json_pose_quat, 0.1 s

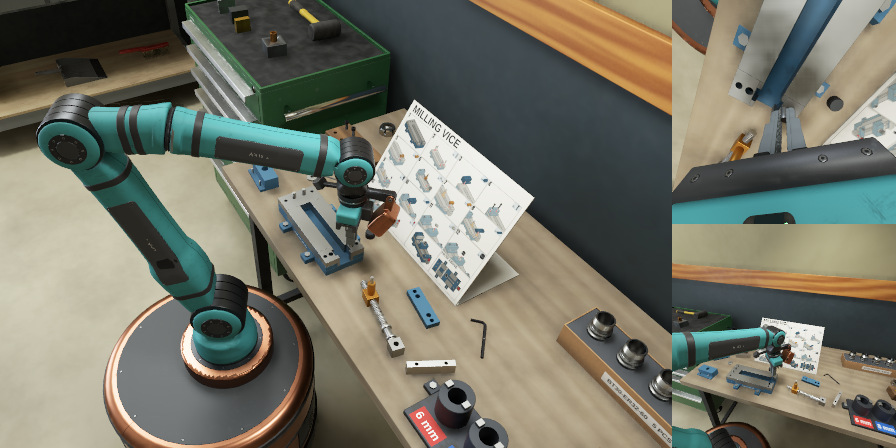R 362 -162 894, 1 0 -100, 72 69 0, 8. Camera -142 -941 1842, 36 62 -70, 87 -50 1
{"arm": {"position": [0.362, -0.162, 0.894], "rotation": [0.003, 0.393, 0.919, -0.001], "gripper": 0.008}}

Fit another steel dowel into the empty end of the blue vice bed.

{"arm": {"position": [0.361, -0.162, 0.894], "rotation": [0.002, 0.393, 0.919, -0.004], "gripper": 0.000}}
